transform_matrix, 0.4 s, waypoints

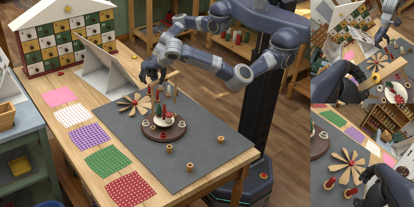R 469 -301 112, 0 1 -100, 100 -7 0, 44, tips 14 17 125, 24 76 126, 6 76 125, -10 40 66, -22 39 59. L 602 -23 307, -2 0 -100, -13 99 0, 16, tips 15 -30 124, 23 -61 125, 6 -61 125, -10 -43 56, -22 -42 51. Base. Camera 1349 1079 1166, -44 -67 -60, -83 55 0
right matrix: 0.072 0.997 0.000 0.469 0.997 -0.072 0.006 -0.301 0.006 -0.001 -1.000 0.112; gripper: 0.044; thumb: 0.014 0.017 0.125; index: 0.024 0.076 0.126; middle: 0.006 0.076 0.125; ring: -0.010 0.040 0.066; little: -0.022 0.039 0.059
left matrix: -0.992 -0.126 -0.023 0.602 -0.126 0.992 -0.003 -0.023 0.023 -0.001 -1.000 0.307; gripper: 0.016; thumb: 0.015 -0.030 0.124; index: 0.023 -0.061 0.125; middle: 0.006 -0.061 0.125; ring: -0.010 -0.043 0.056; little: -0.022 -0.042 0.051
base: 0.000 0.000 0.000

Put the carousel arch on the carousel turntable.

right matrix: 0.072 0.997 0.000 0.469 0.997 -0.072 0.006 -0.302 0.006 -0.001 -1.000 0.112; gripper: 0.043; thumb: 0.015 0.017 0.125; little: -0.021 0.039 0.058
left matrix: -0.990 -0.140 -0.024 0.603 -0.140 0.990 -0.002 -0.023 0.024 0.002 -1.000 0.286; gripper: 0.002; thumb: 0.015 -0.054 0.116; index: 0.021 -0.047 0.120; middle: 0.005 -0.047 0.119; ring: -0.011 -0.043 0.056; little: -0.021 -0.041 0.051
